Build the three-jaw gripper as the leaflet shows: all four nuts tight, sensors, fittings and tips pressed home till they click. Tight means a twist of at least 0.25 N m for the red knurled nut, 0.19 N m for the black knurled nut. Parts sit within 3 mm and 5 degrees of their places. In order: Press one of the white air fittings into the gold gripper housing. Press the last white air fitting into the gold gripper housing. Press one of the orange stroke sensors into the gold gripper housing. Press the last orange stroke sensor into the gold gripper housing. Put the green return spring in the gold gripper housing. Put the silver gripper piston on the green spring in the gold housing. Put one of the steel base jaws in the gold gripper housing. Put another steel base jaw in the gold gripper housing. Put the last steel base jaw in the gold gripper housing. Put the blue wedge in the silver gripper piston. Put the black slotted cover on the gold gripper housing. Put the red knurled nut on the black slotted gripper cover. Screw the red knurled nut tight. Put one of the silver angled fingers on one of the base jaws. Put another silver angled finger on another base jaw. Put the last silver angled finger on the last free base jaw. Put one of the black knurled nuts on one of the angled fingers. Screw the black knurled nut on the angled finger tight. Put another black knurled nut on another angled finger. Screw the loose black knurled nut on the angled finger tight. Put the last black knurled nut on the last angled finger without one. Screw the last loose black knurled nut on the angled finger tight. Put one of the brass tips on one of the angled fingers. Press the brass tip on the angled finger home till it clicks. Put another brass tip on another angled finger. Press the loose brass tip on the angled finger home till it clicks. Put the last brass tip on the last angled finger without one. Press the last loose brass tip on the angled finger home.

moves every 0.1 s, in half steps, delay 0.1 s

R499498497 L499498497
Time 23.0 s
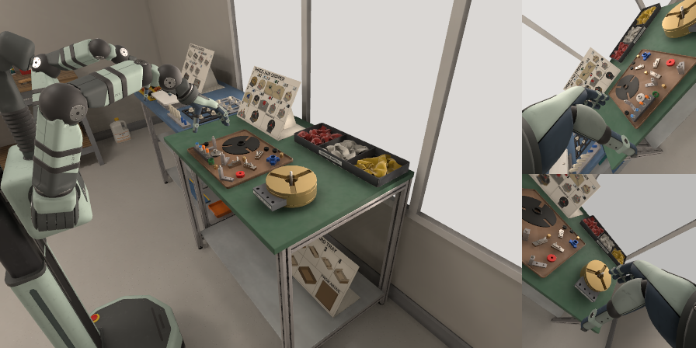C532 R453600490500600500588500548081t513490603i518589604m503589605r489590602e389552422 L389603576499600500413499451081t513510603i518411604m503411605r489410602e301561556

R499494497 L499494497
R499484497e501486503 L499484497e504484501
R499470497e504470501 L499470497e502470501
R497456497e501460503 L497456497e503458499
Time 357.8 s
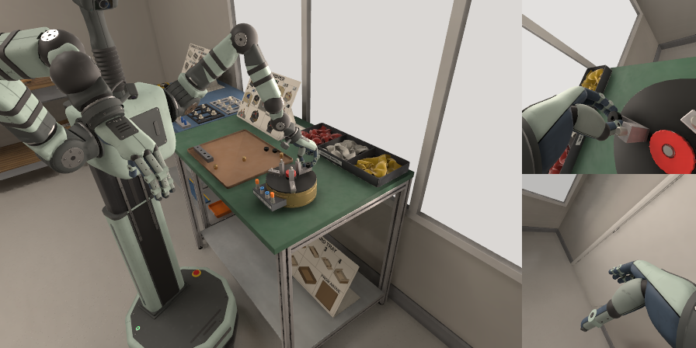C532 R446570369500600500580500440081t513490603i518589604m503589605r489590602e361524411 L534658516500600500400500502015t515475604i519448605m505446604r491466550e484545531

L502498507500598500500t498477491r500499498
L502498507499606497500
L504498508499610497500
L504498506501612498500
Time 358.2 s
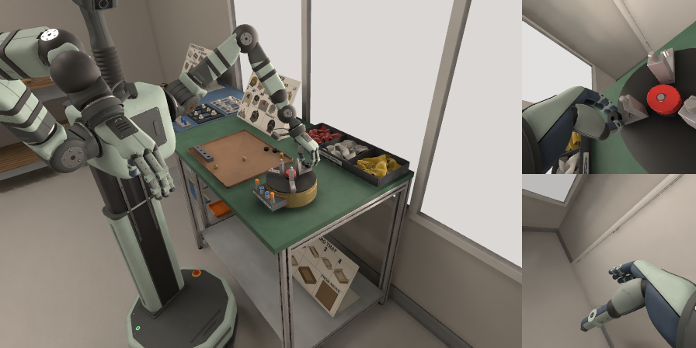C532 R446570370500600500580500440081t513490603i518589604m503589605r489590602e361524410 L534658517499600500428499569015t515475604i519448605m505446604r491464548e484550547

L504498506501610498500t497478491
L504498506501608498500
L504498506501592498500
L504498506500556500500
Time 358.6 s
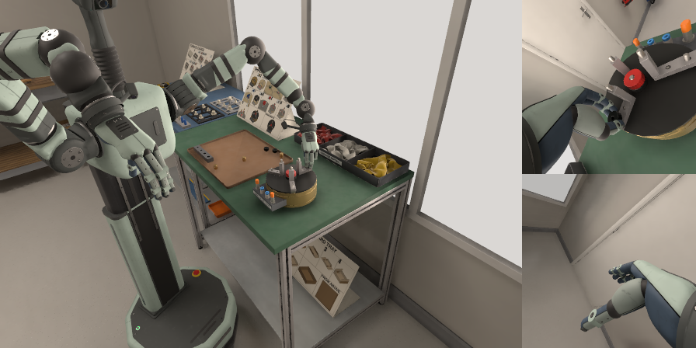C532 R446570369500600500580500440081t513490603i518589604m503589605r489590602e361524410 L534658517500600500501500600015t515474604i519447605m505446605r491464547e490561547

L503498505500526500500
hold
L503498503
Lt497479492i499512496m499512495
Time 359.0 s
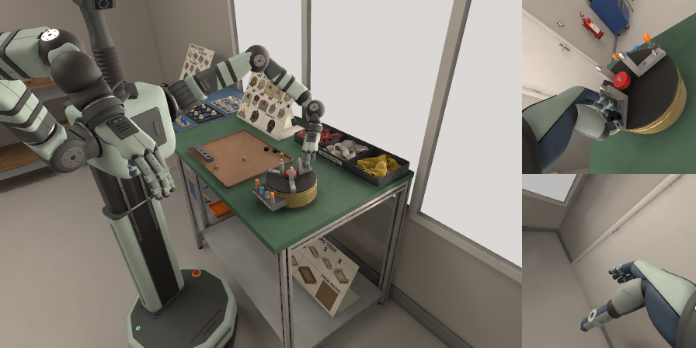C532 R446570369500600500580500440081t513490603i518589604m503589605r489590602e361524410 L534658517500600500528500596015t514474604i519447605m506445605r491464547e493566546

hold
L498500499500500500500
hold
Li498509497
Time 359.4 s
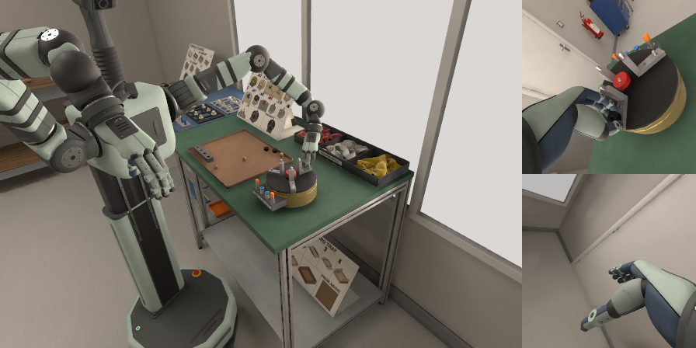C532 R446570370500600500580500440081t513490603i518589604m503589605r489590602e361524410 L534658517499600499528501596015t512474604i520449605m505445605r491464547e493566546

L501498503
Lt500484495i499506498m500509497
L504498501t500495499i500502499m500503499
L506498502503496499500t500501500i501500500m500499500
L505498504503486499500
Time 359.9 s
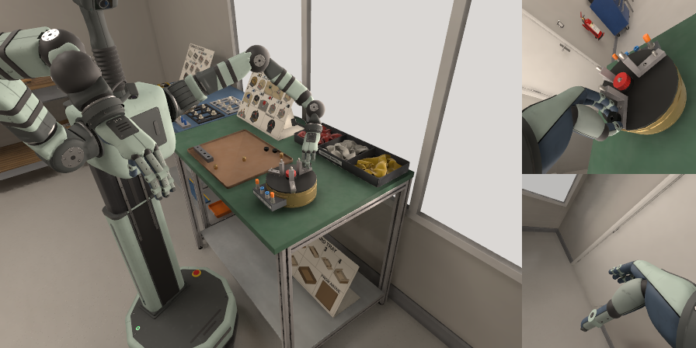C532 R446570369500600500580500440081t513490603i518589604m503589605r489590602e361524410 L534658517499600499528501596016t512475604i521448605m505445605r491464547e493566546

L503498503501474498500t499501500i499500500
L501500503501454498500t499501500i499500500m500500499
L501498503500432500500t499503500i499498500m500498500
L501498503500412500500t499505499i499497499m500496499
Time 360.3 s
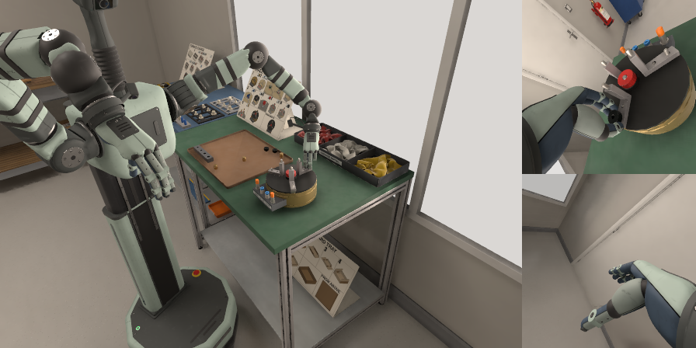C532 R446570369500600500580500440081t513490603i518589604m503589605r489590602e361524410 L534658517500600500508500600020t512476604i521445605m505443605r491464547e491562547

L499498502500396500500t500503500m500497500
L497498503502390501500m500499500
L497498503502390501500t501501500i500499500m500501500r500501502
L498498499500394500500r500501503
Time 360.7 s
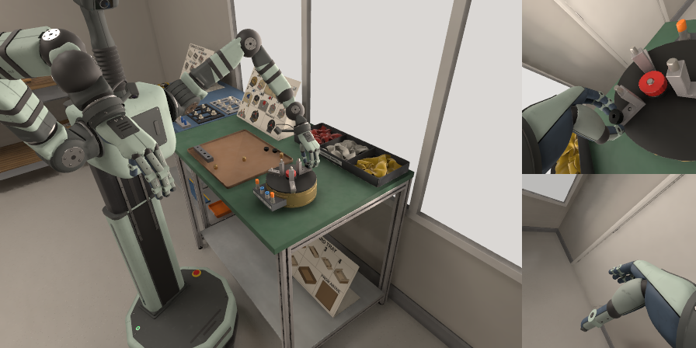C532 R446570370500600500580500440081t513490603i518589604m503589605r489590602e361524410 L534658517499600500439499579027t511480604i520443604m505439605r491464547e485552548

L498498499501398498500m500501500
L498498499501404498500i500499500r500501502
L498498499500406500500i500499501r500501503
L499498497500404500500t500500501r500501504
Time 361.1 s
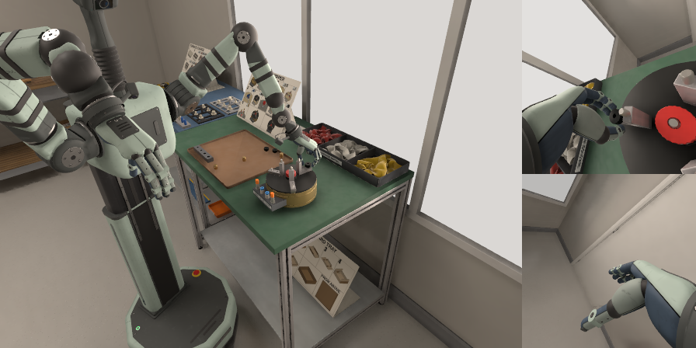C532 R446570370500600500580500440081t513490603i518589604m503589605r489590602e361524410 L534658518500600500401500514027t512481604i520442605m505441605r491465550e484546535

L501498498502400501500r500500504
L500498500500394500500
L498500499500388500500
L498500499500388500500t501500500
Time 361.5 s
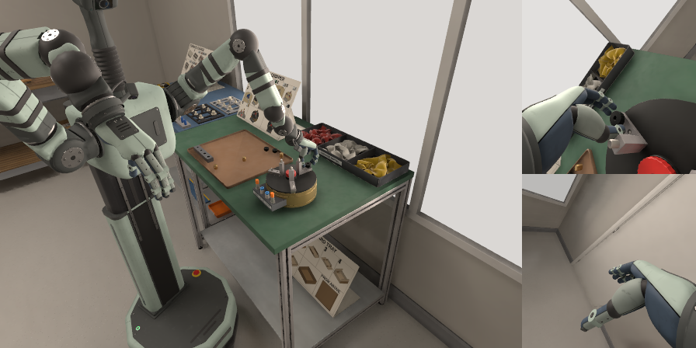C532 R446570369500600500580500440081t513490603i518589604m503589605r489590602e361524410 L535658518500600500418500443028t512481605i520441606m505441605r491466555e484549515

L498500499500388500500
L497500501499388502500
L497500501499396502500
L498500499499416502500
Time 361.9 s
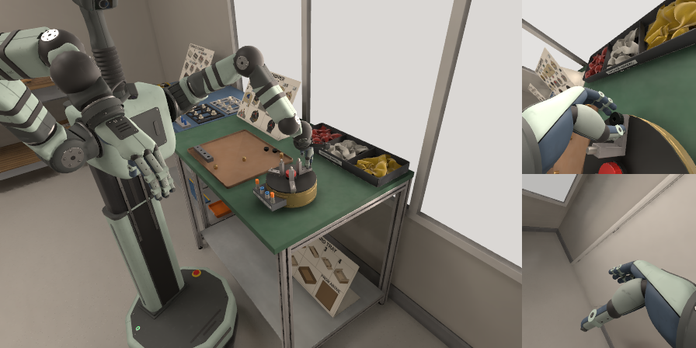C532 R446570369500600500580500440081t513490603i518589604m503589605r489590602e361524411 L535657517501600500489500401028t512482605i520441606m505441605r491466555e488560506

L496500499500448500500
L496500501500478500500
hold
L497498501
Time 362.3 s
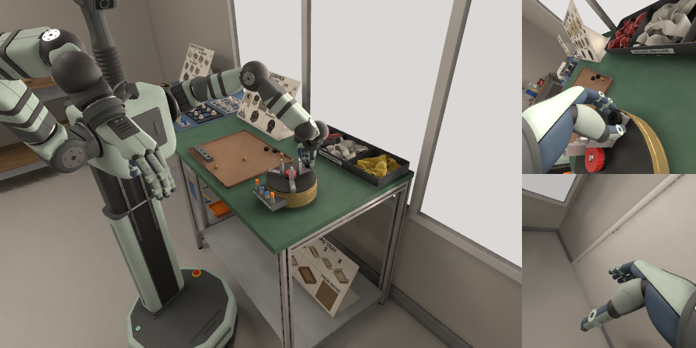C532 R446570369500600500580500440081t513490603i518589604m503589605r489590602e361524411 L535658517501600500532500405028t513481605i520441606m505441605r491466555e490569503

L497498501500500500500
hold
L499500502500502500500t500496500i500504500m500502501
L499500502500506500500t500494500i500506500m500504501
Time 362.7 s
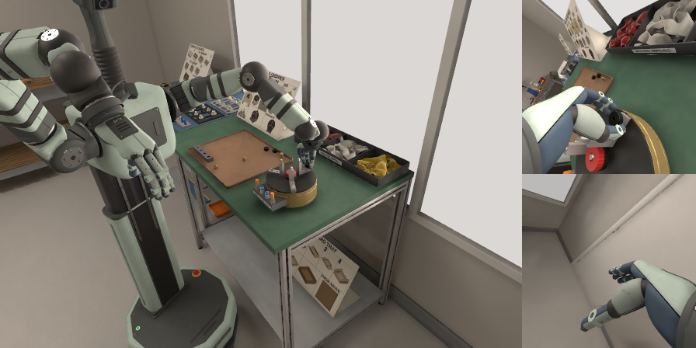C532 R446570369500600500580500440081t513490603i518589604m503589605r489590602e361524411 L535657517500600500532500405028t513481605i520441606m505441605r491466555e490569503

L497500501500512500500i500506500m500504500
L497498501500520500500t500499500i499505500m500506500
L497498501500532500500t500495499i499502499m500502499
L497498501500550500500t501485495i499506497m500506497r500500499
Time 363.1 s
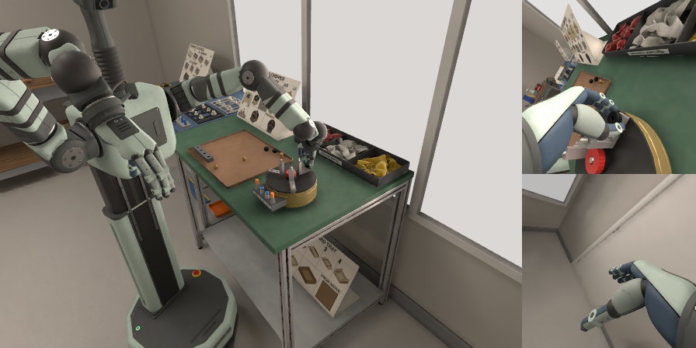C532 R446570369500600500580500440081t513490603i518589604m503589605r489590602e361524411 L535658517500600501523500403020t513478605i520447606m505444606r491466555e490567503

L497498501500570500500t502476491i499510496m500509495r500500498
L497498503500590500500t501478492i499509497
L499498504500604500500t500478492i498509497m500510496r500500498
L498498506499610497500t500477491i498509497r500500498
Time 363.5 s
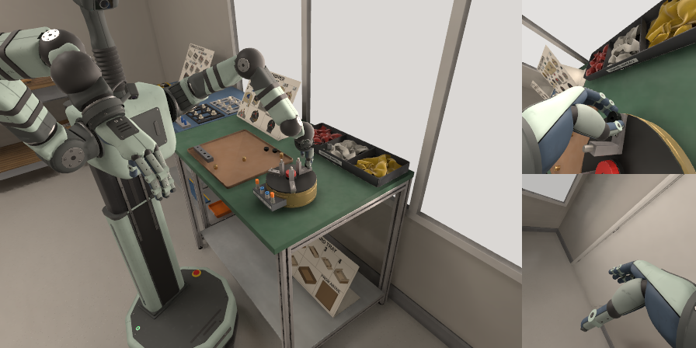C532 R446570369500600500580500440081t513490603i518589604m503589605r489590602e361524411 L535658517500600501472500404015t515475604i520449604m505446604r491466553e487558507

L498498506499610497500r500500498e491458558
L498498506500610500500t499477491r500500498
L500498506500608500500
L500498506501600498500t498478491r500500498
